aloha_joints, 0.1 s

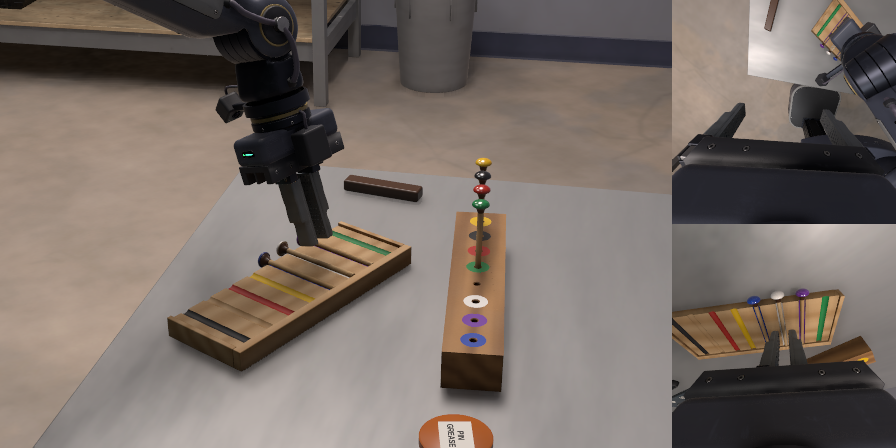R joints -54 81 -24 57 -9 53 85, 528 169 55, 28 -15 -95, 56 83 3, 13. L joints 4 6 -3 95 -20 77 -3, 400 336 310, 0 0 -100, 0 -100 0, 110. Torso joints 538. Camera 705 -888 607, -13 88 -45, 99 14 -1
[0.065, 0.102, -0.058, 1.663, -0.350, 1.346, -0.049, 1.00, -0.939, 1.417, -0.422, 0.994, -0.166, 0.933, 1.489, 0.12, 0.538]

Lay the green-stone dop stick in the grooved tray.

[0.065, 0.103, -0.058, 1.663, -0.351, 1.347, -0.048, 1.00, -0.819, 1.339, -0.356, 1.012, -0.080, 0.892, 1.464, 0.12, 0.538]
